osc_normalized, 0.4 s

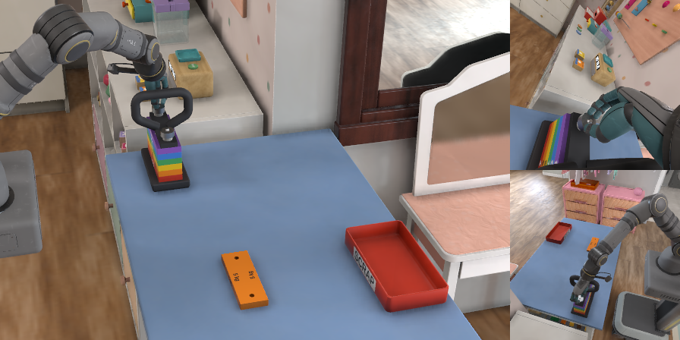R 479 333 156, 0 0 -100, 51 86 0, 16, tips 10 27 103, 19 54 104, 5 57 105. Base. Camera 201 -1485 1081, 24 82 -52, 96 -27 2

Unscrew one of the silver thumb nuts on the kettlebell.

[-0.005, -0.001, 0.003, -0.011, -0.005, 0.011, 0.96, 0.001, 0.006, -0.006, 0.000, 0.000, 0.000, 0.000, 0.000, 0.000, 0.000, 0.000, 0.000]
